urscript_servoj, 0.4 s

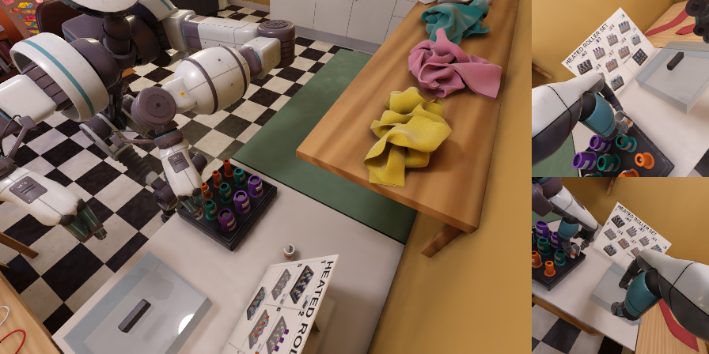R joints -24 75 85 137 83 -81 33, 490 -455 241, 0 0 -100, 100 1 0, 23, tips 22 28 153, 23 88 155, 9 54 92. L joints 129 7 -86 110 57 -85 80, 604 -275 167, 1 -1 -100, -91 42 -2, 10, tips 22 -37 153, 24 -81 155, 9 -54 81. Torso joints 290. Base. Camera 960 -480 722, -33 53 -78, 87 50 -3
servoj([-0.4136, 1.3100, 1.4808, 2.3954, 1.4460, -1.4104, 0.5687]) # right
rq_move(207) # right
set_thumb([0.022, 0.028, 0.153]) # right
set_index([0.023, 0.088, 0.155]) # right
set_middle([0.009, 0.054, 0.092]) # right
servoj([2.2431, 0.1167, -1.5059, 1.9252, 0.9916, -1.4893, 1.3908]) # left
rq_move(233) # left
set_thumb([0.022, -0.037, 0.153]) # left
set_index([0.024, -0.081, 0.155]) # left
set_middle([0.009, -0.054, 0.081]) # left
set_torso([0.290])
set_base([0.000, 0.000, 0.0000])

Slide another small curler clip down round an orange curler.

servoj([-0.4162, 1.3111, 1.4775, 2.3948, 1.4424, -1.4084, 0.5691]) # right
set_thumb([0.022, 0.027, 0.153]) # right
set_index([0.023, 0.089, 0.154]) # right
set_middle([0.009, 0.054, 0.093]) # right
servoj([2.2509, 0.1345, -1.5060, 2.0965, 1.0089, -1.6493, 1.6097]) # left
rq_move(255) # left
set_thumb([0.023, -0.047, 0.151]) # left
set_index([0.025, -0.072, 0.152]) # left
set_middle([0.009, -0.056, 0.079]) # left
set_torso([0.291])
set_base([0.000, 0.000, -0.0001])
